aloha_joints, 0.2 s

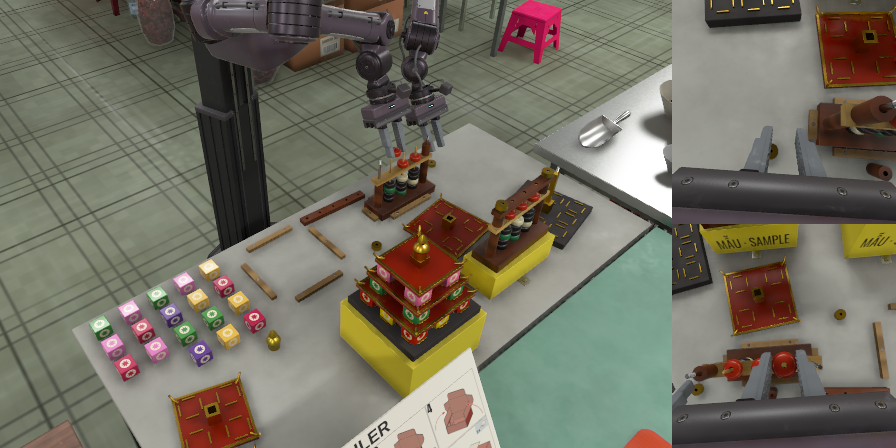R joints 109 19 -116 113 -74 -14 23, 476 -87 1001, 40 -15 -90, -35 -94 0, 27. L joints 92 41 -119 111 -40 -30 -50, 508 106 910, 47 -17 -87, -35 -94 0, 26. Torso joints 793. Base. Camera 933 -1152 1812, -37 64 -67, 86 50 0
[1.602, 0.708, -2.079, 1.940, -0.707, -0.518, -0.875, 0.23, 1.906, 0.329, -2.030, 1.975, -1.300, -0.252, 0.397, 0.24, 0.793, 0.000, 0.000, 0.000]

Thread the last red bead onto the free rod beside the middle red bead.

[1.601, 0.707, -2.080, 1.936, -0.704, -0.517, -0.877, 0.23, 1.916, 0.313, -2.051, 1.991, -1.283, -0.250, 0.428, 0.00, 0.794, 0.000, 0.000, 0.000]
